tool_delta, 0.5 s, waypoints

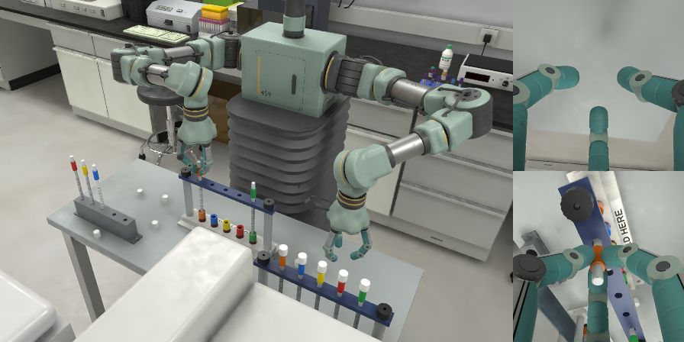R -141 626 919, -1 100 0, 99 1 16, 8, tips 0 -13 146, 10 6 146, -11 5 146. L 211 732 727, 0 100 0, -13 0 99, 38, tips 0 27 146, 23 -14 147, -24 -13 146. Base. Camera 831, 1 57 82, 100 -1 0

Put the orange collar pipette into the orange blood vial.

R500500503499499500505t500497500i503501500m497501500 L500500500500500500501t500500500i500499500m500500500 B500500500
